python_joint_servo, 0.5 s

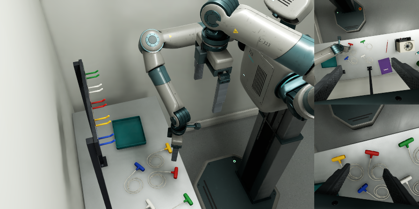R joints 93 4 -128 109 -104 56 -49, 466 11 187, 5 -3 -100, 38 93 -1, 86. L joints 157 36 -121 94 141 -102 49, 467 238 817, 0 0 -100, 0 100 0, 128. Torso joints 889. Camera 775 804 1453, -18 -65 -74, -96 28 -1
right.servo_j([1.615, 0.076, -2.238, 1.904, -1.821, 0.975, -0.848])
right.gripper.move(0.086)
left.servo_j([2.732, 0.623, -2.107, 1.632, 2.460, -1.781, 0.850])
left.gripper.move(0.128)
torso.move(0.889)

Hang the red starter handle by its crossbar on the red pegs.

right.servo_j([1.373, 0.029, -2.241, 1.709, -1.985, 0.996, -0.809])
